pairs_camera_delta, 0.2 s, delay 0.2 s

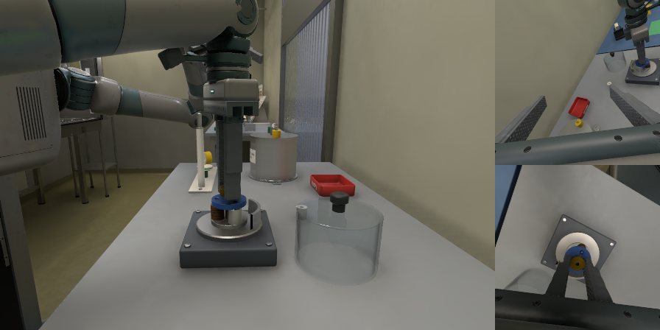R -30 38 464, -1 97 22, -36 -21 91, 27. L -19 -264 766, 69 56 -46, -73 49 -48, 128. Base. Camera 1088, 0 -97 -22

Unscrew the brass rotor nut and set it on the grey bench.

R: position x=+1 y=+0 z=+0 rotation rx=+0.0 ry=-9.8 rz=-2.2 grip=-27 | L: position x=+0 y=+0 z=+0 | base forward=+0 left=+0 turn_left=+0.0
